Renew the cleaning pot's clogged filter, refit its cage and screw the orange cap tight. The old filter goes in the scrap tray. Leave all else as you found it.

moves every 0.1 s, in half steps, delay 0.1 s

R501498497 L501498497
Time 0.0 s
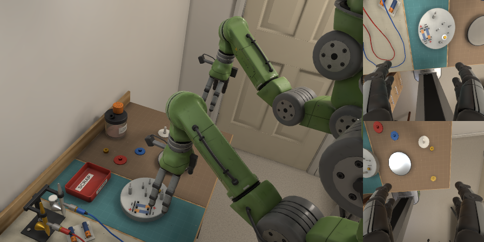C537 R545649479494600499541503591126t518426647i518574647m482574647r482426647e592614422 L510660380499600502545498589126t518574647i518426647m482426647r482574647e561619324

B500498500
B500491500
L502500499 B499482499
B499473499
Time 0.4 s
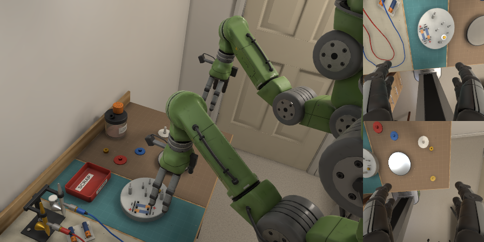C537 R545649480494600500541503591126t518426647i518574647m482574647r482426647e592614423 L510660381500600503545498589126t518574647i518426647m482426647r482574647e561619326

B498465499
B498457499
B498450499
B498445498
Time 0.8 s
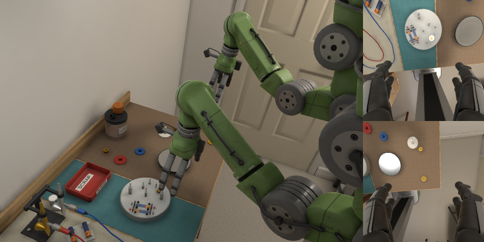C537 R552649497494600499541503591126t518426647i518574647m482574647r482426647e599614440 L518660399500600502546498589126t518574647i518426647m482426647r482574647e568619343

B498441498
B497439498
B497437498
B497437498
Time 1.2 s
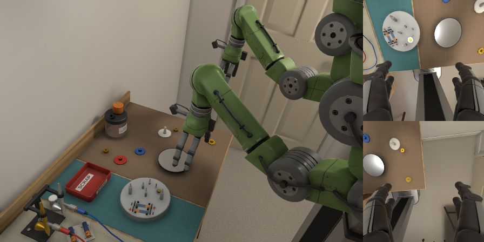C537 R561649518494600499542503591126t518426647i518574647m482574647r482426647e607614457 L526660420500600502546498589126t518574647i518426647m482426647r482574647e574619360

B498438498
B498441499
B498445499
B498451499
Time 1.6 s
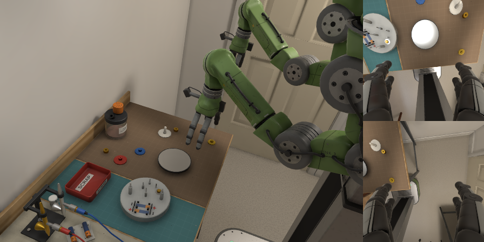C537 R571649542494600499542504591126t518426647i518574647m482574647r482426647e616614481 L536660444499600502546498589126t518574647i518426647m482426647r482574647e584619384

B498457498
B498464498
B499473499
B500482500
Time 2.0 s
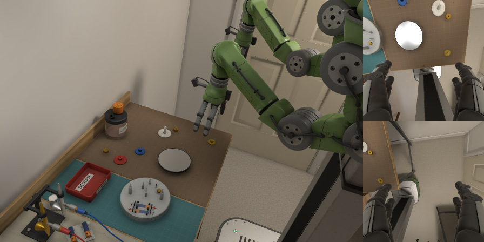C537 R578649557494600499542504591126t518426647i518574647m482574647r482426647e624614498 L542660460499600502547498588126t518574647i518426647m482426647r482574647e591619401

B500491500
hold
hold
hold
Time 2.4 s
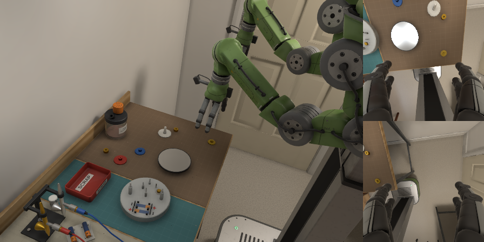C537 R579649560494600499542503591126t518426647i518574647m482574647r482426647e626614502 L543660462500600502547498588126t518574647i518426647m482426647r482574647e593619406

hold
hold
hold
hold
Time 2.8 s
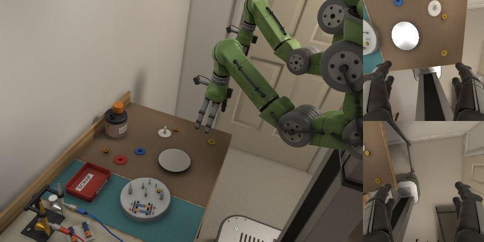C537 R579649560494600499542503590126t518426647i518574647m482574647r482426647e625614502 L543660462499600502547498588126t518574647i518426647m482426647r482574647e593619406

hold
hold
R491498490500498506500t500504500i500496500m500496500r500504500 L494498494501500502500t500496500i500504500m500504500r500496500
R476498485498494513500t500505500i500495500m500495500r500505500e500520500 L485496492501498504500t500490500i500510500m500510500r500490500e498498501
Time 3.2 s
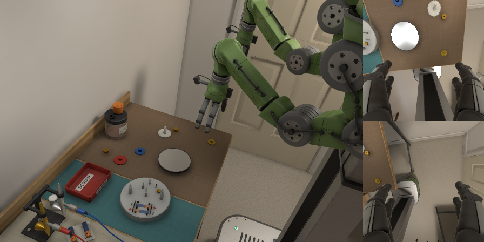C537 R579649560492600499542504591126t518427647i518572647m482572647r482428647e626614502 L543660462499600502547498588126t518573647i518427647m482427647r482573647e593619406

R453500471494490527500t500504500i500496500m500496500r500504500 L470494491502498506500t500488500i500512500m500512500r500488500
R433502461491486539500t500502501i500497501m500497501r500503501 L458494486502496508500t500490500i500511500m500511500r500489500
R416500449490482547500t500512503i500481504m500481504r500519504 L439490482504496511500t500493500i500511500m500511500r500489500
R408498444490482554500t500502500i500499500m500499500r500501500 L429492477502494514500t500495500i500511500m500511500r500489500
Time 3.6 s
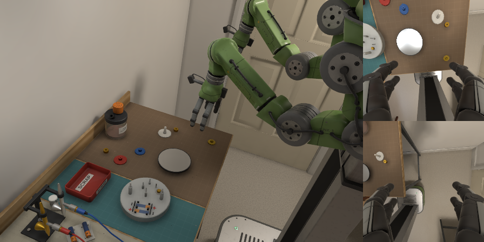C537 R565650553470595492531517594113t518435648i518564649m482564649r482436649e626621501 L534659460494600504545499589100t518559647i518442647m482442647r482558647e590619406

R405496440491482556500t500508501i500486502m500486502r500514502 L422490475503494516500t500495500i500511500m500511500r500489500
R406496438491482557500t500495498i500508497m500508497r500492497 L422488475504494518500t500494500i500511500m500511500r500489500
R406496438494482559500 L421488475506494517500t500493500i500511500m500511500r500489500
R408496437496484558500 L421488475506494517500t500492500i500505500m500505500r500495500
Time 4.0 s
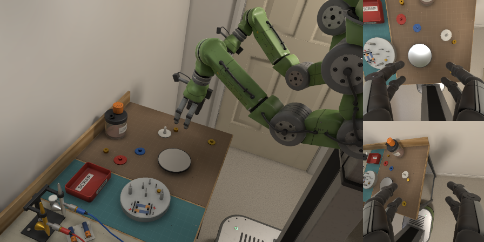C537 R547649542441579483512530595108t518436648i518560649m482560649r482440649e628628498 L519657456485599506541501591082t518552647i518454647m482454647r482546647e587620408

R408494435498488558500 L421490475506494517500t500491500i500505500m500505500r500495500
R407494433498490558500 L421490477504494518500t500491500i500504500m500504500r500496500
R407494433498492559500 L421490475506492517500t500501500i500504500m500504500r500496500
R408494431500496557500 L419488476506494517500t500489498i500521496m500521496r500479496
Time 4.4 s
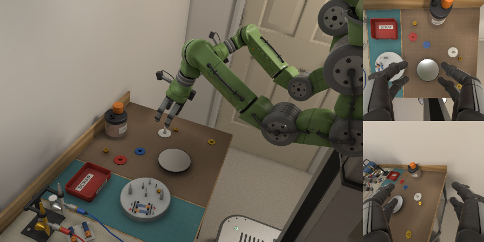C537 R527647529418551475492532594118t518433647i518566647m482566647r482434647e631636493 L502655452474596508537502593065t518542647i518461647m482461647r482539647e581621409

R410496430501500554500 L419488476506494517500t500496500i500501500m500501500r500499500
R411498428502504552500 L421488477506494517500t500489498i500510498m500510498r500490498
R413500427505510549500 L421490477506494517500t500502500i500491501m500491501r500509501
R414502423506518544500 L421490477506494517500
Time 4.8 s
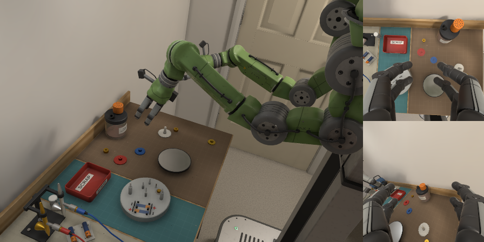C537 R507646515405519476481526595118t518433647i518567647m482567647r482433647e633642491 L485653447463592510533502594047t518534646i518471646m482471646r482529646e574622410

R417506418508524537500 L421488477507494517500t500504501
R420512415510532530500 L421488475507494517500
R423522411514540517500 L421488475507494517500e458510499
R430528407514548506500 L426490478505494515500
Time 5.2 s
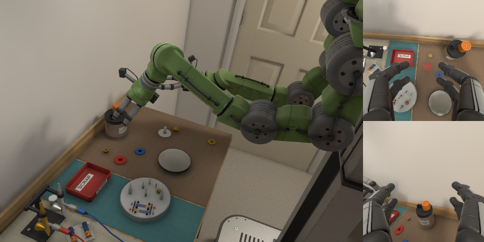C537 R490647499400497494494516598118t518433647i518567647m482567647r482433647e630646490 L468651443454588513528501596059t518538647i518463646m482463646r482537646e566622410

R450528409516552491500e425452470 L438490482504496513500e477504501
R469534418513552477500 L451494484506498511500
R488536437509542470500 L465492490505498509500
R499526458507528475500 L479496492502498508500
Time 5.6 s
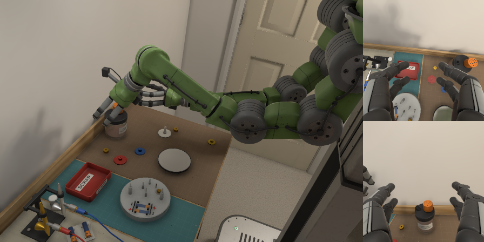C537 R480654483404504529529505596118t518433647i518567647m482567647r482433647e616639485 L455649439447583514526500597059t518538647i518463646m482463646r482537646e559622409

R504512480503516484500 L491496499
L499498503
hold
hold
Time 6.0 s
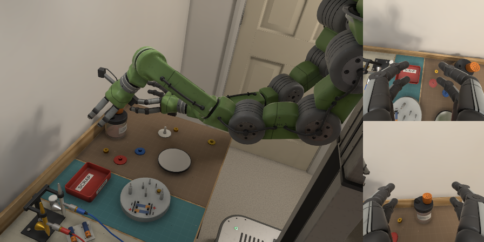C537 R480656479408512538539500592118t518433647i518567647m482567647r482433647e609635481 L452649438444582514525500597059t518538647i518463646m482463646r482537646e558622409

hold
hold
hold
R504496501 L504496501
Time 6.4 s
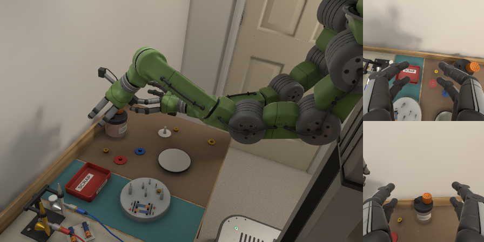C537 R480656480408512538538500592118t518433647i518567647m482567647r482433647e609635481 L452649438444582514525500597059t518538647i518463646m482463646r482537646e558622409

hold
hold
R503498501 L504498501
hold
R503500501e498500501 L503500501e496502499
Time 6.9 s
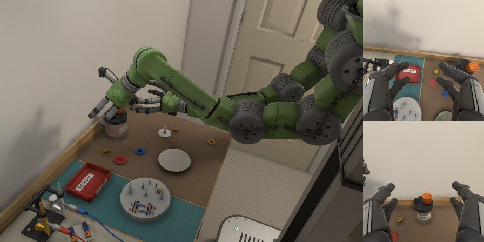C537 R480656480408512538538500592118t518433647i518567647m482567647r482433647e610635481 L452649438444582514525500597059t518538647i518463646m482463646r482537646e558622409

R503508501e498508501 L503508501e496510499
R503522501e498520501 L503520501e496520499
R502534499e496528499 L503534501e497530499
R502538499e497532499 L503538501e499532498
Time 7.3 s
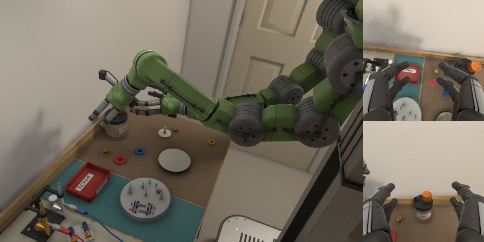C537 R480661480408512538538500592118t518433647i518567647m482567647r482433647e610639481 L452653439444582514525500597059t518538647i518463646m482463646r482537646e558626409

R502534499e497530499 L502534499e497532499
R503530501e498530501 L504530499e498530501
R503526501e500530500 L504526499e497528499
R503528501e498530501 L504528501e498530501
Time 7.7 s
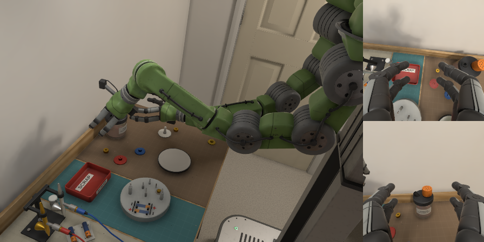C537 R480667480408512538538500592118t518433647i518567647m482567647r482433647e609643481 L452659438444582514525500597059t518538647i518463646m482463646r482537646e558631409

R503528501e500530500 L503528501e496530499
R503530501e498530501 L503528501e496530501
R503528501e500530500 L503528501e496528499
R502528499e500530500 L503528501e496528499
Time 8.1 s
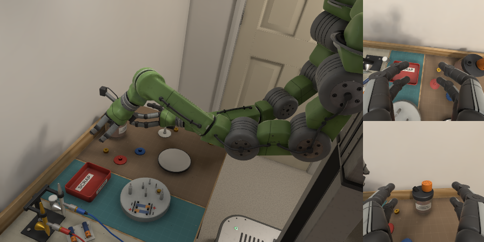C537 R480674480408512538538500592118t518433647i518567647m482567647r482433647e609651481 L452666438444582514525500597059t518538647i518463646m482463646r482537646e558639409

R504530499e500530500 L503530501e497530499
R502530499e497530499 L503530501e498530501
R503528501e498530501 L502528499e496530499
R503526501e498530501 L502528499e496530499
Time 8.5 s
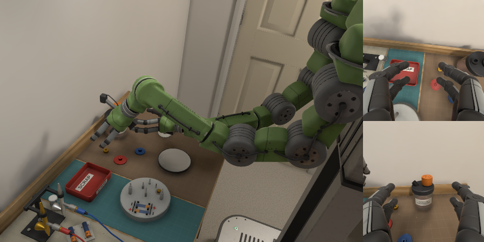C537 R480679480408512538538500592118t518433647i518567647m482567647r482433647e609656481 L452672439444582514525500597059t518538647i518463646m482463646r482537646e558644409

R503530501e498530501 L502528499e497530499
R503528501e500530500 L503528501e498528501
R503528501e500530500 L503528501e498528501
R503528501e500530500 L503526501e498528501
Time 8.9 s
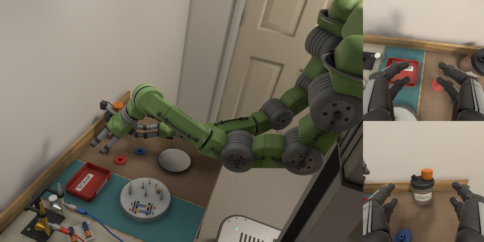C537 R480686480408512538538500592118t518433647i518567647m482567647r482433647e610664481 L452679439444582514525500597059t518538647i518463646m482463646r482537646e558651409

R502528499e498530501 L504526501e496530499
R502526499e498530501 L504528501e497530499
R502528499e500530500 L503528501e497530499
R503528501e500530500 L502528499e496528499
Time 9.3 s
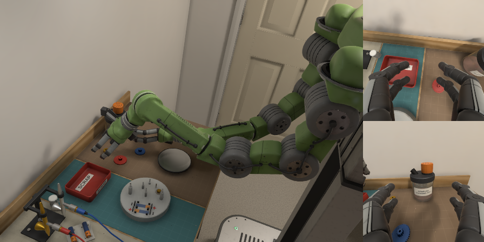C537 R480691480408512538538500592118t518433647i518567647m482567647r482433647e609669481 L453684439444582514525500597059t518538647i518463646m482463646r482537646e558656409

R503520501e500526500 L502518499e494526500
Re501518502 Le494516500
L503498501
hold
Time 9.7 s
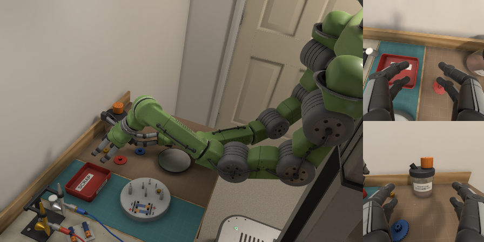C537 R480695480408512538538500592118t518433647i518567647m482567647r482433647e610674481 L452687438444582514525500597059t518538647i518463646m482463646r482537646e558661409

hold
hold
R490502503t500505500i500496500m500496500r500504500
R479504507t500506500i500495500m500495500r500505500
R459508515i500495500m500495500r500505500
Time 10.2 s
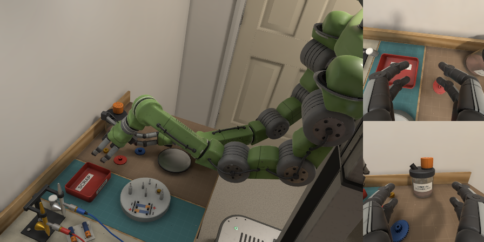C537 R479695480408512538538500592115t518434647i518566647m482566647r482434647e609674481 L453687438444582514525500597059t518538647i518463646m482463646r482537646e558661409

R442512521t500502500i500495500m500495500r500505500
R431514527t500501500i500495500m500495500r500505500
R429512527t500502500i500495500m500495500r500505500
R431510529t500503500i500495500m500495500r500505500
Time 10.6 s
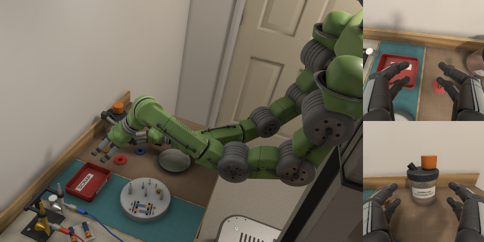C537 R468698484408512538539500592104t518439647i518559647m482559647r482441647e598672479 L452687438444582514525500597059t518538647i518463646m482463646r482537646e558661409

R440508528t500503500i500495500m500495500r500505500
R456504520t500503500i500495500m500495500r500505500
R473502513t500504500i500495500m500495500r500505500
R487500506t500504500i500495500m500495500r500505500
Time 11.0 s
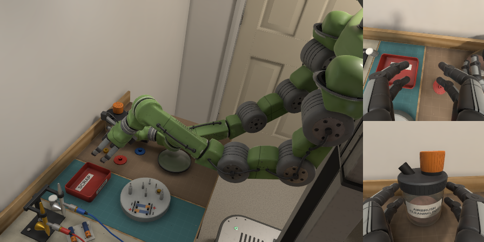C537 R455699489408511538539500592094t518443647i518553647m482553647r482447646e585667479 L452688438444582514525500597059t518538647i518463646m482463646r482537646e558661409

Rt500504500i500495500m500495500r500505500
R501500502t500504500i500495500m500495500r500505500
Rt500504500i500495500m500500501r500501500
Rt500504500i500500501m500501500
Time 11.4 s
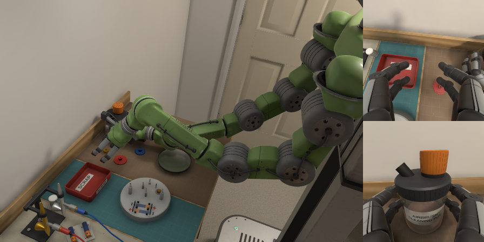C537 R453700490408512538538500592084t518448647i518548646m482549646r482451646e583666479 L453687438444582514525500597059t518538647i518463646m482463646r482537646e558661409

Rt500504500i500501500
Rt500504500
Rt500499500i500499500m500499500r500502500
Rt500511499i500481499m500481499r500519499 L503498501
Rt500524497i500462494m500463494r500537494
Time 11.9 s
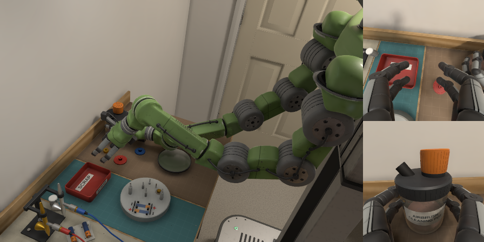C537 R453700490408512538538500592078t518453647i518547647m482548647r482453646e582666479 L452687438444582514525500597059t518538647i518463646m482463646r482537646e558661409

Rt500534493i500452487m500452488r500548487
Rr500548487
R504496501
R506496500t500532494
hold
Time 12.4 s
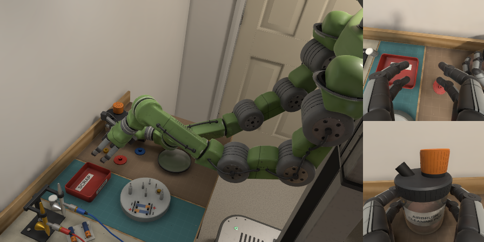C537 R453700490408512538538500592075t518455646i518546647m482547646r482454646e582666479 L452688438444582514525500597059t518538647i518463646m482463646r482537646e558661409

hold
hold
R508488499 L506488506499502498500
R518482498 L509476516496504495500
R535482493 L516452529491510492500
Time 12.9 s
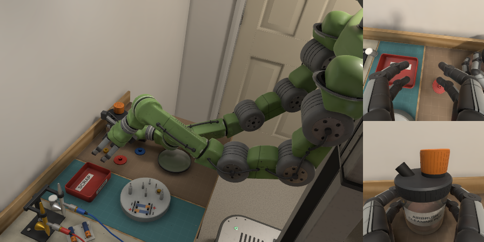C537 R455699489408512538538500592075t518455646i518546647m482547646r482454646e585667480 L453686440446583514527501596059t518538647i518463646m482463646r482537646e557660410

R553488487 L522434541488514489500
R562492484500500500500 L528424554484518484500
R562492484 L531424564481522481500
R558496485 L531436570481524479500
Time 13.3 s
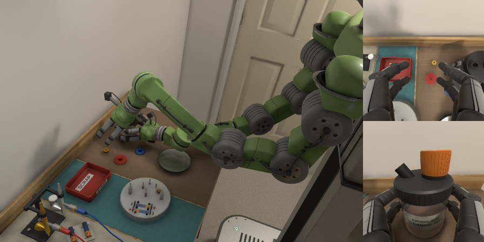C537 R466698486408513538538500592073t518456646i518545647m482546646r482455646e597671480 L458672450456589511539507592059t518538647i518463646m482463646r482537646e551649417

R555500487 L532452572482526478500
R535504491 L534468571484526478500
R518510496 L535478569486528477500
L532488567486528477500
